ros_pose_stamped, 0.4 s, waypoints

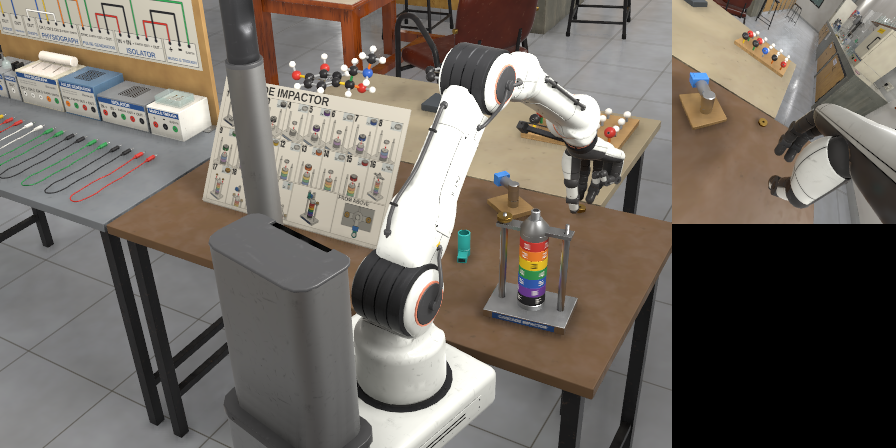R 772 93 130, -1 0 -100, 99 12 -1, 35, tips 21 38 177, 33 94 178, 9 94 178, -14 57 94, -30 55 85. Base. Camera -704 -715 1083, 57 63 -52, 71 -70 -7
pose: {position: {x: 0.7724, y: 0.0930, z: 0.1301}, orientation: {x: -0.663, y: -0.748, z: 0.004, w: 0.006}}
gripper: {position: 0.0347}
thumb: {thumb_x: 0.0208, thumb_y: 0.0384, thumb_z: 0.1766}
index: {index_x: 0.0335, index_y: 0.0943, index_z: 0.1782}
middle: {middle_x: 0.0087, middle_y: 0.0945, middle_z: 0.1781}
ring: {ring_x: -0.0142, ring_y: 0.0569, ring_z: 0.0940}
little: {little_x: -0.0301, little_y: 0.0550, little_z: 0.0850}
base: {forward: 0.0000, left: 0.0000, turn_left: 0.000}

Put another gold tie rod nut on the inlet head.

pose: {position: {x: 0.9007, y: 0.1622, z: 0.0762}, orientation: {x: -0.696, y: -0.718, z: -0.003, w: -0.001}}
gripper: {position: 0.0343}
thumb: {thumb_x: 0.0202, thumb_y: 0.0381, thumb_z: 0.1767}
index: {index_x: 0.0334, index_y: 0.0944, index_z: 0.1782}
middle: {middle_x: 0.0087, middle_y: 0.0940, middle_z: 0.1780}
ring: {ring_x: -0.0143, ring_y: 0.0569, ring_z: 0.0941}
little: {little_x: -0.0302, little_y: 0.0553, little_z: 0.0841}
base: {forward: -0.0001, left: 0.0001, turn_left: 0.000}
